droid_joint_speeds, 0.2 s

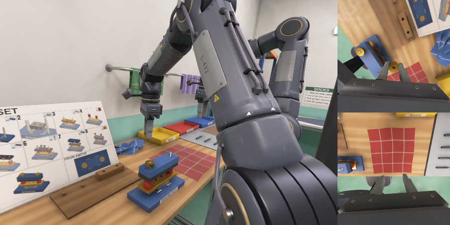R joints 1 3 -10 107 -20 68 -3, 368 -332 241, 0 1 -100, 0 -100 -1, 50. L joints -48 49 -20 78 -2 66 86, 470 -58 187, 0 1 -100, 79 -61 -1, 27. Torso joints 513. Base. Camera 87 443 406, 50 -84 -20, -84 -53 9

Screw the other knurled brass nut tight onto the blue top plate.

[0.00, 0.00, 0.00, 0.00, 0.00, 0.00, 0.00, 0.55, -0.34, -0.14, -0.17, 0.35, 0.13, -0.13, 0.82, 1.00, 0.000, 0.000, 0.000, 0.00]
